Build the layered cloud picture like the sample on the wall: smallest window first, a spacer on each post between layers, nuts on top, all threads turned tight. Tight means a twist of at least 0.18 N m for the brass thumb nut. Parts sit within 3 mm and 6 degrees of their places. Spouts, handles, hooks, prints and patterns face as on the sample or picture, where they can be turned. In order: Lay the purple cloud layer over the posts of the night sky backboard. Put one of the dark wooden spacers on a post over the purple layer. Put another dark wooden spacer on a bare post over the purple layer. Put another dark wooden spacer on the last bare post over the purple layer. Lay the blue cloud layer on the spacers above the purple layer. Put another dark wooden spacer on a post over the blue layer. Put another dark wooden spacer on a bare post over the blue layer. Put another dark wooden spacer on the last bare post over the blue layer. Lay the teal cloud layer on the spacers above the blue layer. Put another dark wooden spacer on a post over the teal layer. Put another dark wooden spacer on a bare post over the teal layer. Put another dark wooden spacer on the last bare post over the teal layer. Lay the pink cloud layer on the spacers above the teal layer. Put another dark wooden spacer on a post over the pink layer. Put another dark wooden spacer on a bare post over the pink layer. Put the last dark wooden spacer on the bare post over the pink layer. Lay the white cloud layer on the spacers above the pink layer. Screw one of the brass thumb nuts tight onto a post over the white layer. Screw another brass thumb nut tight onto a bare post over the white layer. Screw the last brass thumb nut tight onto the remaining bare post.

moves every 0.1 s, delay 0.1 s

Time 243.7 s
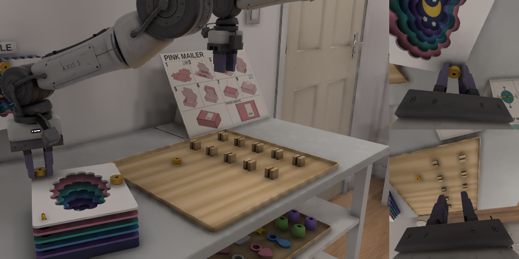C517 R524538528499600500574500568030e592467490 L424575429500600500409500458023e494494407

L499500500500548500500e477499455
L499500500500554500500
L499500500500555500500
L499500500500555500500e462494458
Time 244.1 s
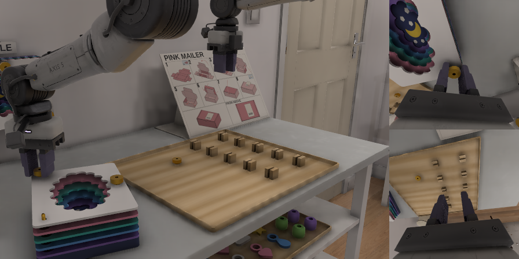C517 R524538528499600500574501568030e592467490 L424575429500600500402500520023e486493390

L499500500500555500500
L500500500500555500500
L500500500500556500500
L500500500500555500500e453490474
